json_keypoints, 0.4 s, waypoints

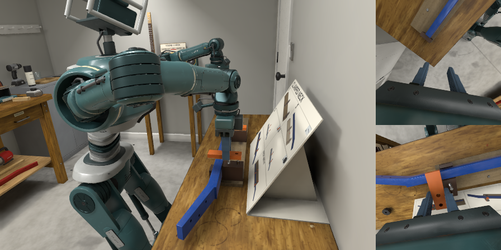R 416 -162 994, -1 -1 -100, 7 100 -1, 29. L 353 458 1048, 1 -1 -100, -92 -39 0, 46. Base. Camera 445 -836 1338, -19 92 -35, 98 17 -7
{"right": {"points": [417.0, -160.8, 1114.4, 414.6, -186.3, 994.7, 418.1, -137.6, 994.2]}, "left": {"points": [351.7, 458.7, 1167.8, 322.3, 444.6, 1047.7, 382.7, 470.4, 1047.9]}, "base": [0.0, 0.0, 0.000]}

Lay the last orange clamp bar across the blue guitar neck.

{"right": {"points": [421.3, -129.3, 1111.4, 420.2, -139.7, 991.4, 421.6, -119.4, 991.4]}, "base": [-0.2, -0.2, 0.000]}
